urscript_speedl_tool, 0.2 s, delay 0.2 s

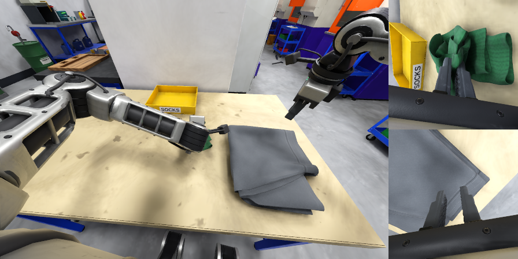R 304 245 322, 2 98 18, 66 -15 74, 23. L 14 371 365, 7 66 75, -6 75 -66, 8. Base. Head 11 45. Camera 427, 0 70 71, 100 0 0

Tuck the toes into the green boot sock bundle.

speedl(in_tool([0.000, 0.000, 0.000, 0.00, 0.00, 0.00]), a=5) # right
rq_move(202) # right
speedl(in_tool([-0.001, 0.030, -0.014, 0.02, -0.06, -0.02]), a=5) # left
rq_move(244) # left
set_base([0.000, 0.000, 0.00])
set_head([0.00, 0.00])
